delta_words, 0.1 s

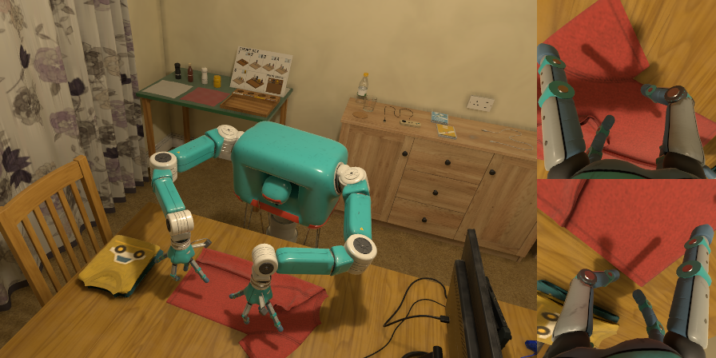R -218 978 848, -2 100 -4, -37 -5 -93, 30, tips 0 -22 123, 94 0 110, 0 22 123, -96 0 109. L 28 986 708, -8 99 -11, -59 -14 -80, 55, tips 0 34 123, 96 0 109, 0 -34 123, -92 0 112. Base. Camera 1056, 4 56 83, 100 -7 0

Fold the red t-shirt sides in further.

R left 5 down 6 near 11 tipaway 1 open 1t500499500i502500498m500501500r500500500 L right 7 near 22 tipaway 1 ccw 3 tipright 1 close 29t500491497i498500501m500513496r497500498 B500500500
